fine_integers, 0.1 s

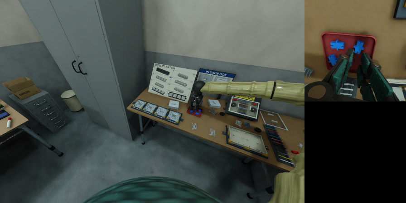R 752 -366 839, 15 -14 -98, 70 72 0, 20. Base. Camera 135 -3 1435, 76 -2 -65, -2 -100 0
75165,-36604,83878,11062,27328,-1113,1984,0,0,0

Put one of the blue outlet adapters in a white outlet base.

75187,-36560,83228,10944,27378,-1092,1981,19,0,1
